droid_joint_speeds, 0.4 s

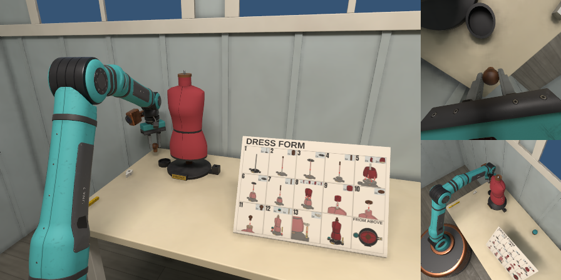R joints 13 23 90 0 66 -42, 842 -175 61, 0 0 -100, -50 87 0, 32. Base. Camera -418 -327 582, 92 -9 -37, -10 -99 -2

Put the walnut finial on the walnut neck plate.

[0.04, -0.14, -0.24, -0.01, 0.37, -0.05, 0.79, 0.000, 0.000, 0.000]
